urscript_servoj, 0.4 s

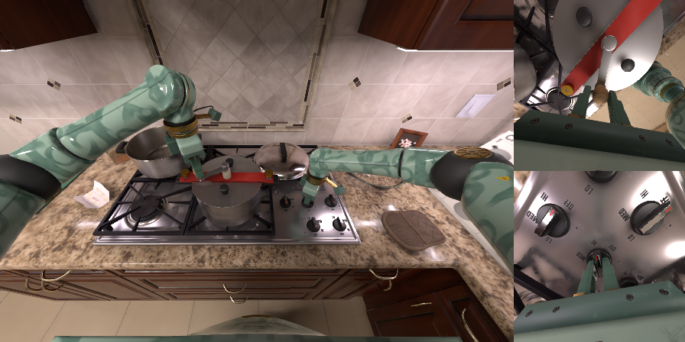R joints 83 29 -113 73 110 -72 7, 513 -201 35, 0 1 -100, -86 51 0, 13. L joints 78 35 -64 101 135 -140 -124, 453 167 262, 0 0 -100, -87 -49 0, 31. Torso joints 465. Base. Head 0 45. Camera 111 1 596, 71 0 -71, 0 -100 0
servoj([1.4563, 0.4977, -1.9726, 1.2810, 1.9235, -1.2604, 0.1252]) # right
rq_move(225) # right
servoj([1.3609, 0.6024, -1.1229, 1.7702, 2.3621, -2.4464, -2.1582]) # left
rq_move(183) # left
set_torso([0.465])
set_base([0.000, 0.000, 0.0000])
set_head([0.0013, 0.7845])

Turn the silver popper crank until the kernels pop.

servoj([1.4566, 0.4991, -1.9716, 1.2735, 1.9275, -1.2645, 0.1209]) # right
rq_move(255) # right
servoj([1.3669, 0.6042, -1.1344, 1.7800, 2.3593, -2.4321, -2.1216]) # left
set_base([0.000, 0.000, -0.0003])
